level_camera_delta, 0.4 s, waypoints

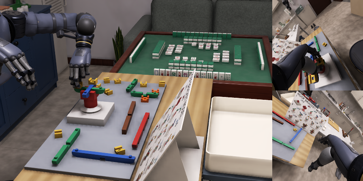R -346 414 1000, 0 100 0, 96 0 -28, 96, tips 15 -12 123, 21 106 124, 4 106 125, -13 107 122, -28 104 102. L -239 589 1396, -1 100 -4, 16 4 99, 27, tips 15 -24 124, 24 -65 126, 6 -67 125, -10 -42 56, -22 -42 51. Camera 743, -1 41 91, 100 2 0

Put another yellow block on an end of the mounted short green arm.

R500500500 L497478492500498500517t500507500i500488500m500490500r500502502l500501503
